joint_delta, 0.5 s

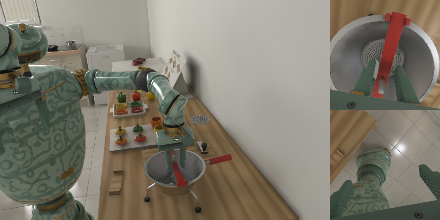R joints 136 51 -86 114 -107 142 -165, 345 -225 1254, 0 0 -100, 0 -100 0, 110. L joints 102 14 -93 65 131 -110 35, 579 82 1027, 0 0 -100, -79 -62 0, 32. Torso joints 328. Base. Camera 880 -531 1521, -43 81 -40, 89 45 -6

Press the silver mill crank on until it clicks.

L563600510566577425504510 B500500500
